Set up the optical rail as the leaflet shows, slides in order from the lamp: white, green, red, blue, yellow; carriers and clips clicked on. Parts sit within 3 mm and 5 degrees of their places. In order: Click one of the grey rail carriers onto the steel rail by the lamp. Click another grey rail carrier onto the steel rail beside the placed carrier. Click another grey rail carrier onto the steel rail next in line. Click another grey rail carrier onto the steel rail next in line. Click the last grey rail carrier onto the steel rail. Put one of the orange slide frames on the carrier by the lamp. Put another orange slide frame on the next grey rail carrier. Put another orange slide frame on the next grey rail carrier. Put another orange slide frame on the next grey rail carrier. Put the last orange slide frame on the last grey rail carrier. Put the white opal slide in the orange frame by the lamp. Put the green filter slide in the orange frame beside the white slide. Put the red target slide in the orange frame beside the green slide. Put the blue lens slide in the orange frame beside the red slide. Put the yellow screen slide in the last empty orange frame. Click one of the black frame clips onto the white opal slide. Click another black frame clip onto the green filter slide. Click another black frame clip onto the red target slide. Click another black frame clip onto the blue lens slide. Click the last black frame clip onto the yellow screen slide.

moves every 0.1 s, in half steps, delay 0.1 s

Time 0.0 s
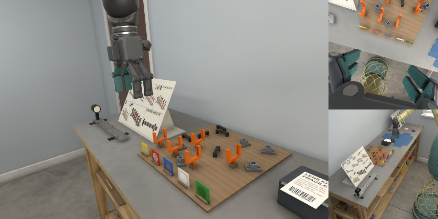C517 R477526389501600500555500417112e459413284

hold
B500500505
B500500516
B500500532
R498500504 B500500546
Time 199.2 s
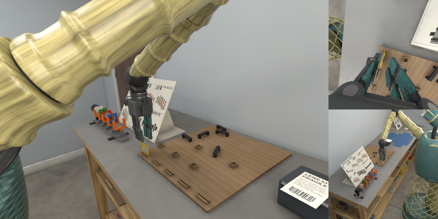C517 R475579435500600500583500555025e535461350

R500498500
hold
hold
R498510501
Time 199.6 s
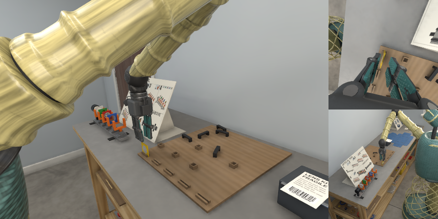C517 R475579435500600500583500555025e534461350

R497522499e503514510
R497530499e505518513
R498532501
R498524501
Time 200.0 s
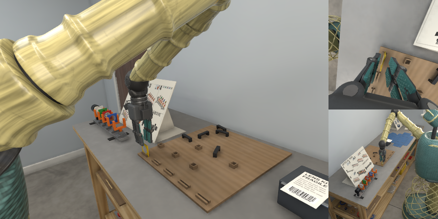C517 R474585435500600500583500555025e535464353

R500516500
hold
hold
R497498499500502500475
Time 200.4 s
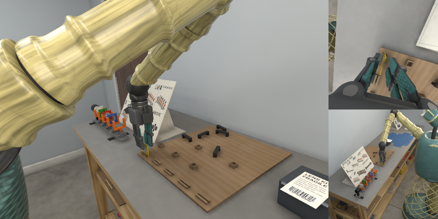C517 R475587435500600500583500555025e535465354

hold
R498500501
hold
hold
hold
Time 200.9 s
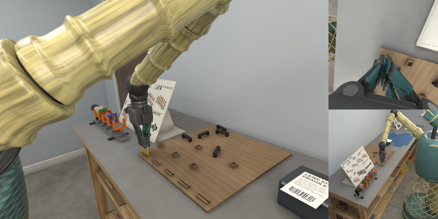C517 R474587435500600500584500555002e535464354

R500490500
R500478500
R498460501e500486479
R498450504e497482479
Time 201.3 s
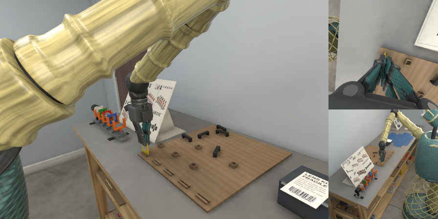C517 R474582435500600500584500555002e535463352

R489452513500510500500e490478494
R482462524500522500500
R477470532500530500500
R473474538500532500500
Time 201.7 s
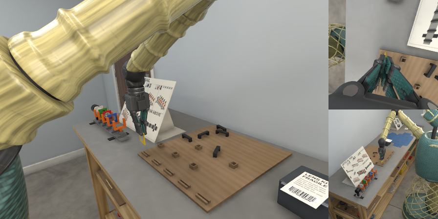C517 R471573440500600500591500542002e531457353

R473476541500534500500e472478539
R470478540500536500500e472480539
R470480540500536500500e467480539
R470482540500536500500e466480538
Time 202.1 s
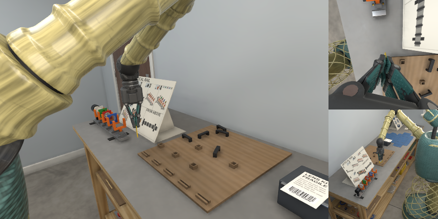C517 R465568449500600500599500516002e524452362

R471482542500536500500
R471484542500536500500
R469486543501536502500
R469486543501536502500e466484538
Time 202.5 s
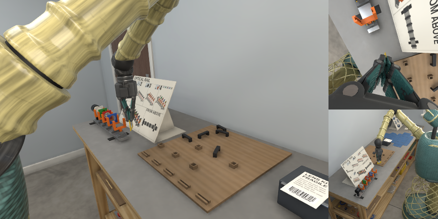C517 R458565458500600500599500488002e516447371

R469484543500536500500e465486536
R471486542500534500500e462484535
R470488540500534500500e460484534
R468486541500536500500e460484534
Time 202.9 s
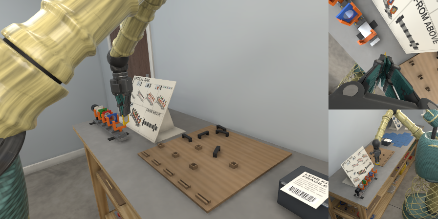C517 R452561467499600499593501462002e507444379

R469488543502536499500e459486533
R471488542502536499500
R472490539501536502500
R473492538501536502500
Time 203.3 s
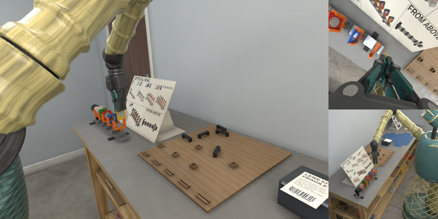C517 R445559477499600500578501438002e498441387

R477496532500536500500e462490526
R482498524502534499500e468492521
R488502516502526499500
R495504507500516500500
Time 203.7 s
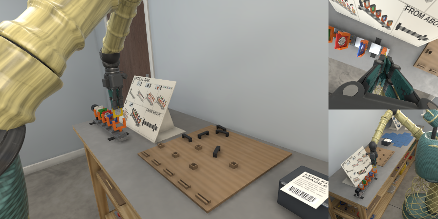C517 R441559482499600501561501421002e490439391

R498506501500508500500
hold
hold
R500500500
hold
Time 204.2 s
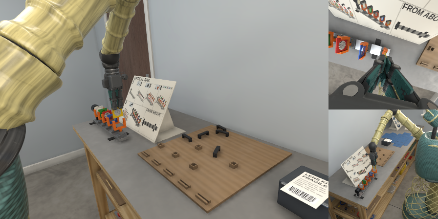C517 R441559482499600501558501418002e489438392

hold
R501502502495500507500
R504506502490500515500
R507512505487500517500
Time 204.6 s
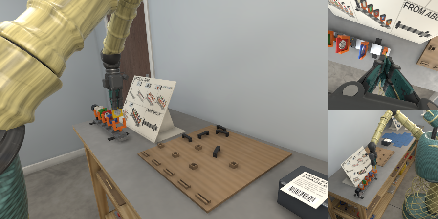C517 R441560483494600497558501418002e493442393

R508514507488500516500
R502510503494500510500
R500508500
R503504501
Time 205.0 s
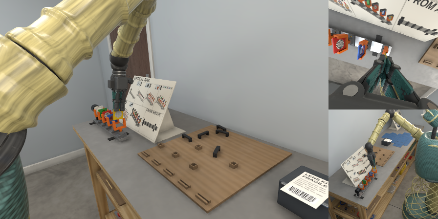C517 R442563484486599492558501418002e498448394

R504502502501500497500
R500502500505500493500
R493502495508500486500e473472497
R489502493511500482500
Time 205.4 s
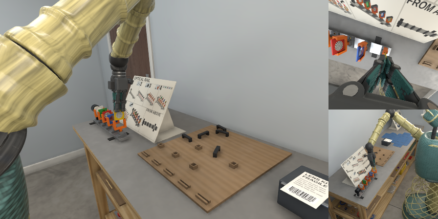C517 R442563483491600495558501418002e495446394

R490504494512500484500
R494506497508500491500
R496506498
hold
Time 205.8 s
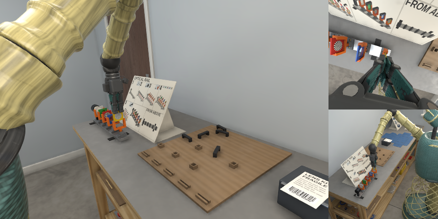C517 R441565482499600501558501418002e489440394

hold
hold
R500512500
R500524500
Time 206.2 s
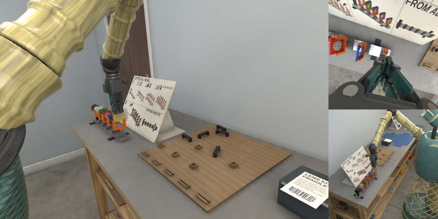C517 R441566482499600501558501418002e489441395

R500530500
R497526499
R497522499e501512511
R500516500e502510508
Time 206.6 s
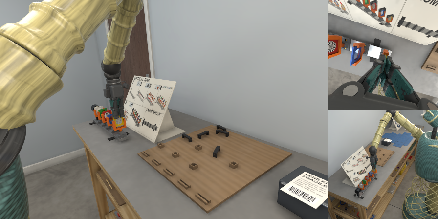C517 R441572482499600501558501418002e488443397

R500508500e502504503
Re501500502
hold
hold
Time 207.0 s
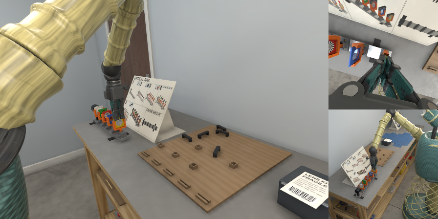C517 R441572482499600501558501418002e489443398

R500500500500500500514
hold
hold
hold
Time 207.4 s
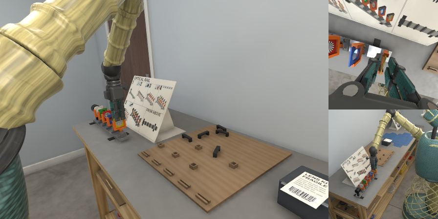C517 R441573482499600501558501418020e489443398

hold
hold
R502480499
R504462495500500500516
R519456477e519478461
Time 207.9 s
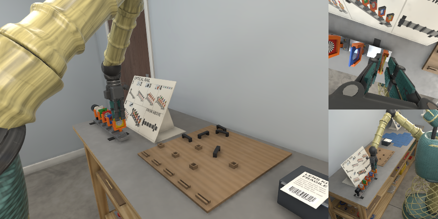C517 R441570482499600501558501418020e489441395

R537464456e534478446
R557476438e545480433
R569492426e551484427
R571504423e551490427
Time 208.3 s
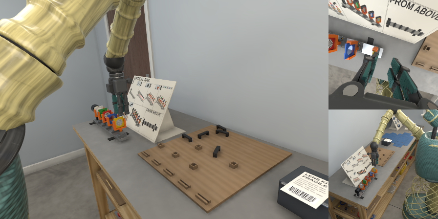C517 R451563472499600502558502418036e498437381

R569512424497500499500e548496431
R573516426e548500431
R576518431e547504432
R581518440e547510434
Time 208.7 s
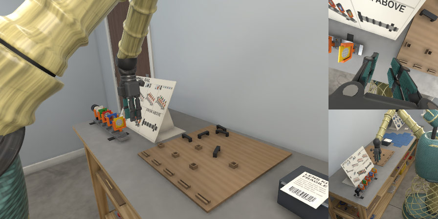C517 R467566455499600501558501419036e509436365

R589520450e549518440
R596522466e546524448
R601522484e543530459
R600522503e539534476
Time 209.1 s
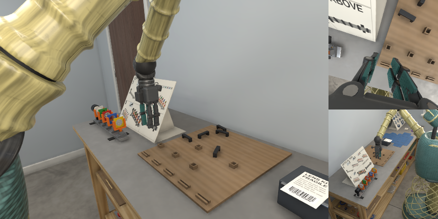C517 R487571445499600501558501419036e520442353

R599520517499502498500e534536490
R597520532e529540502
R595520542e524540514
R592520549e520540523
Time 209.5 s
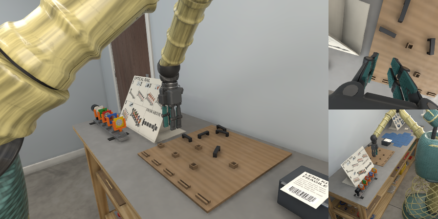C517 R509575450499600500557501418036e527451352

R590520553e517542530
R585520553e514542533
R580520551e513542534
R568520542e510536529
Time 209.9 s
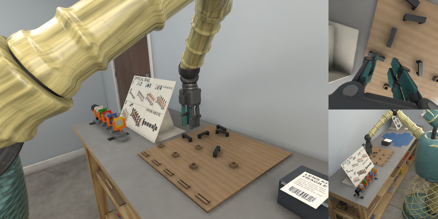C517 R529579460499600500557500418036e531461359

R553518532e506530527
R533514522e504520519
R517512513e502514512
R504506507e499506507
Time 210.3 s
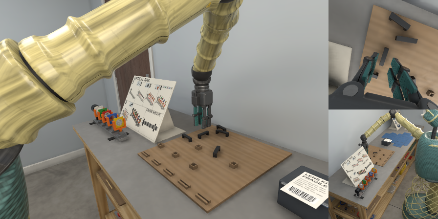C517 R540584466499600500557500418036e533466363

R499502503e499500503
Re499500503
hold
R497502499
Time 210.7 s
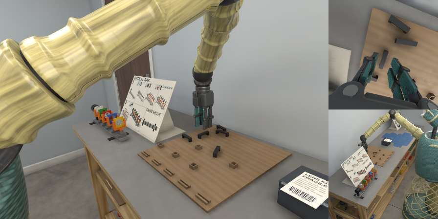C517 R540584467500600500557500418036e532466363

R497514499
R497528499
R500542500
R500546500e506524515
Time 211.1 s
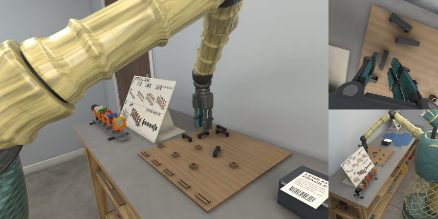C517 R540589467500600500557500418036e533469365

R499534498e506520510
R499522498e502512508
Re500506504
R498502501
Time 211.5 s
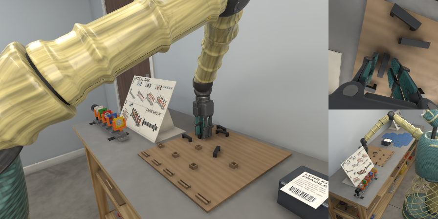C517 R540596467500600500557500418036e533472367

R500500500499502498464
hold
R498498501500500500500
hold
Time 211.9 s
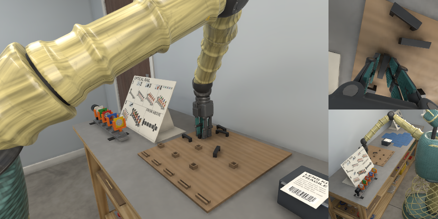C517 R540596467500600500557499418014e533471367

hold
hold
R499480498
R495460499
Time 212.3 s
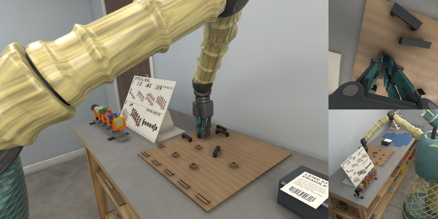C517 R540594467500600500557500418013e533470367

R477444492e494468478
R455442482e492460470
R430448471e486450471
R410460464e481448474
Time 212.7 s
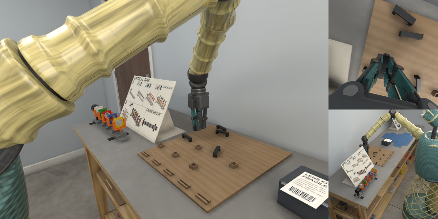C517 R531583463500600500557500418013e531461361

R402470461e477450481
R398476459e477454483
R397482457e475456489
R396486458e474460494
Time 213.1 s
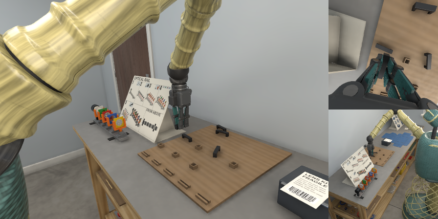C517 R509577454501600500557500418013e525450357

R394486464e469462502
R393484469e464462509
R391482482e459464521
R390482496e455466535
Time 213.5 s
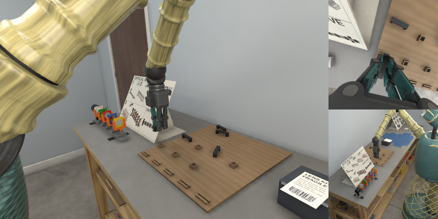C517 R485574447501600500557500418013e517441359

R394482516e452474548
R398482535e448480557
R405482552e448490566
R414482567e452498569
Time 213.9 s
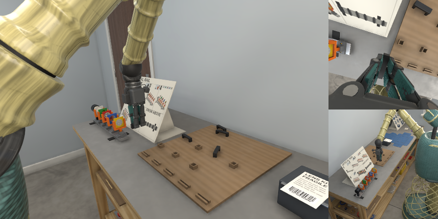C517 R463570454501600500557499418013e505436371

R424482580e453506571
R430484588e453512571
R436484589e453516568
R438482588e454518565
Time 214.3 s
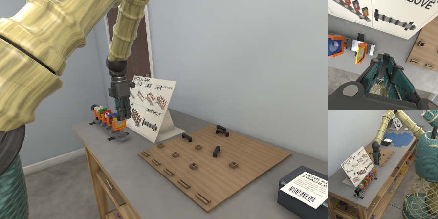C517 R448566472500600499557499418013e494438387

R437482591e452520564
R437484591e450522565
R439484590502498499500e449524564
R439482590e445526561
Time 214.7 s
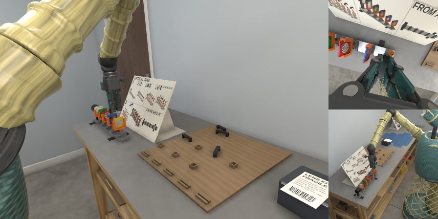C517 R434562492500600499557499418013e483443402

R437482591e442530560
R437484591e441534559
R439484590e439536558
R439486590e436538557
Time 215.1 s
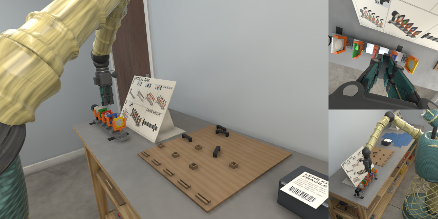C517 R420558512500600499557499418013e470451415

R439488590e433544556
R439494590e429550557
R441506586e428558555
R446518579e432562550
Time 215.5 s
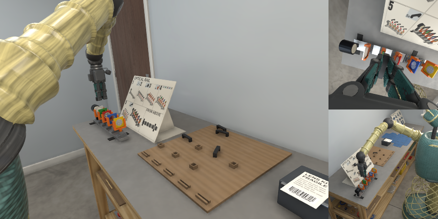C517 R406557532500600499558499418013e454462428

R461532557
R477536536
R489530518
R499522505
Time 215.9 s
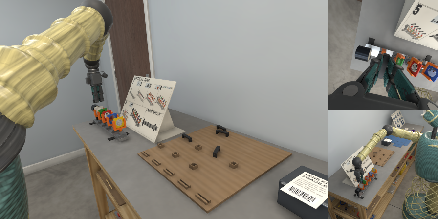C517 R400564541500600499557499418013e445473435

R500512500
R500504500
hold
hold
R498508497497500506500
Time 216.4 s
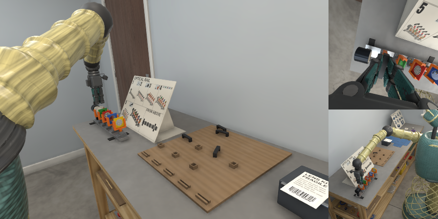C517 R400565541500600500557500418013e445473435

R497514495493498511500
R499514498491498512500
R500512500493500511500
R499510498
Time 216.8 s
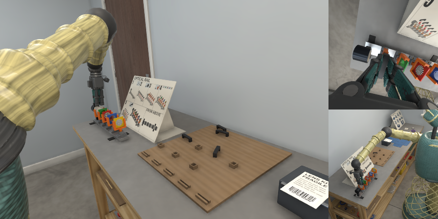C517 R400568541492600494558500419013e448479437

R500508500
R499502498
R496500498
R496500498502500496500
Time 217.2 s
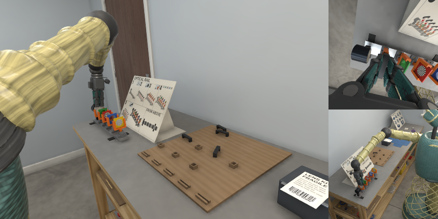C517 R399569540491599494558500419013e448479437

R498502497506500490500
R498504497507500489500e490482494
R496504498507500489500
R500504500505500493500
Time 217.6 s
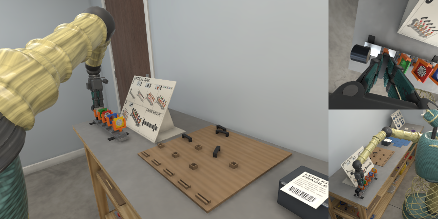C517 R399570540499600499558500419013e446475436

R500506500
hold
hold
hold
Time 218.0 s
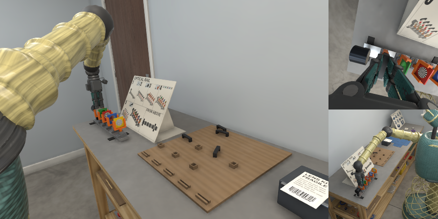C517 R399571540500600500558500419013e445475436

R500504500
R500512500
R500516500
R500518500
